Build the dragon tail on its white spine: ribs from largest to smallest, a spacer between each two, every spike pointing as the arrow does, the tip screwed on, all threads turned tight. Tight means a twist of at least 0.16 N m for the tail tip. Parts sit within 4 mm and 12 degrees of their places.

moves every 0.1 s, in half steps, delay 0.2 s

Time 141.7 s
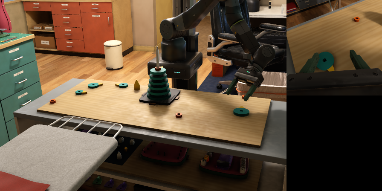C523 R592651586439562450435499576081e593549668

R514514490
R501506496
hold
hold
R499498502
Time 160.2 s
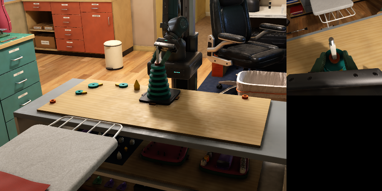C523 R506621630450561439422500563045e529503703

hold
R507490508500500500528
R512478519
R513470544499502498500
R505468565499506496500
R481480577500514494500
R454498576500522494500
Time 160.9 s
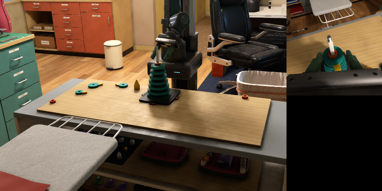C523 R508616638450562439424501564073e532499714

R418518562501530498500
R394530549504536501500
R380540540504538501500
R380544540504538501500
R386550545505538503500
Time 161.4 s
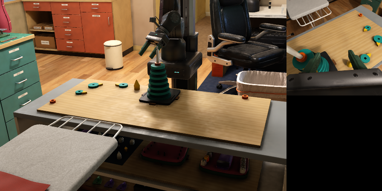C523 R487620654437564456444502583073e525499715

R392556549505538503500
R392558549502536501500
R392560551501534502500
R394558551501534504500
R397558552499532504500
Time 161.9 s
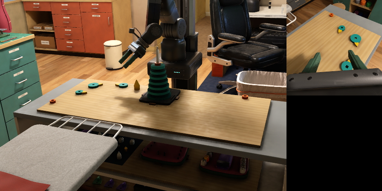C523 R457635667426564480474499596073e502509699

R402556548499528504500
R408554547499526502500
R423548536497520503500
R442542524499512502500
R464530511501506502500
